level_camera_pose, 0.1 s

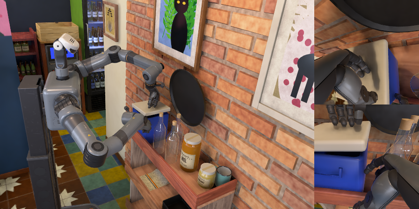R -40 855 1380, -16 84 52, 95 -1 31, 48, tips 17 2 124, 27 90 125, 6 44 75, -13 40 66. L 11 730 1463, -18 95 -24, -37 -29 -88, 45, tips 17 -16 123, 26 -77 125, 6 -78 124, -15 -78 121. Camera 990, 3 44 90, 100 -6 0
R490714595484584552595499531048t500500500i500500500m500500500r500500500 L503683616482595476463471412045t500500500i500500500m500500500r500500500

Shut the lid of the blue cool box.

Rt500501500i500499500 L503684615481595477463471412045
